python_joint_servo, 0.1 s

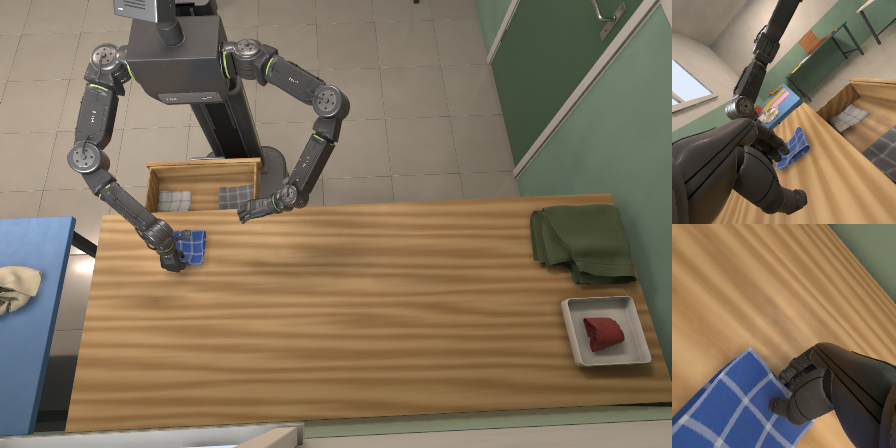R joints 76 17 -101 64 72 -62 54, 587 -75 803, -39 -1 -92, 92 0 -39, 9, tips 13 29 104, 18 51 105, 3 50 105, -10 51 102, -23 52 92. L joints 98 57 -126 94 -16 45 79, 477 181 915, 1 -35 -94, -3 94 -35, 44, tips 12 -11 104, 18 -67 105, 3 -68 105, -11 -68 102, -24 -70 91. Torso joints 724. Base. Camera 1063 432 2217, -38 2 -92, 5 100 0
right.servo_j([1.324, 0.301, -1.760, 1.113, 1.251, -1.083, 0.939])
right.gripper.move(0.009)
right.move_thumb(0.013, 0.029, 0.104)
right.move_index(0.018, 0.051, 0.105)
right.move_middle(0.003, 0.050, 0.105)
right.move_ring(-0.010, 0.051, 0.102)
right.move_little(-0.023, 0.052, 0.092)
left.servo_j([1.704, 0.997, -2.196, 1.647, -0.279, 0.781, 1.382])
left.gripper.move(0.044)
left.move_thumb(0.012, -0.011, 0.104)
left.move_index(0.018, -0.067, 0.105)
left.move_middle(0.003, -0.068, 0.105)
left.move_ring(-0.011, -0.068, 0.102)
left.move_little(-0.024, -0.070, 0.091)
torso.move(0.724)
base.move(0.000, 0.000, 0.000)

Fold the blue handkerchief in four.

right.servo_j([1.328, 0.334, -1.781, 1.195, 1.141, -1.029, 1.045])
right.gripper.move(0.018)
right.move_thumb(0.013, 0.024, 0.104)
right.move_index(0.018, 0.054, 0.105)
right.move_middle(0.003, 0.055, 0.105)
right.move_ring(-0.010, 0.055, 0.102)
right.move_little(-0.023, 0.056, 0.092)
left.move_thumb(0.013, -0.010, 0.105)
left.move_index(0.018, -0.068, 0.105)
left.move_ring(-0.011, -0.068, 0.103)
